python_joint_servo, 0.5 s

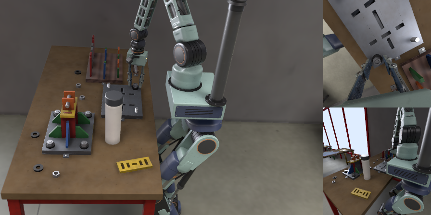R joints 62 35 6 130 -15 15 -117, 229 -297 802, 0 0 -100, 96 -27 0, 43. Torso joints 362. Base. Camera 347 1422 1839, -13 -82 -56, -99 9 10
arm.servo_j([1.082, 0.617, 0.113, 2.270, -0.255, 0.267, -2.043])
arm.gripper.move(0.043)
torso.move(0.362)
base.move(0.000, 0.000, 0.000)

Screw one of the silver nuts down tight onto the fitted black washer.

arm.servo_j([1.081, 0.617, 0.112, 2.270, -0.253, 0.267, -2.041])
arm.gripper.move(0.013)
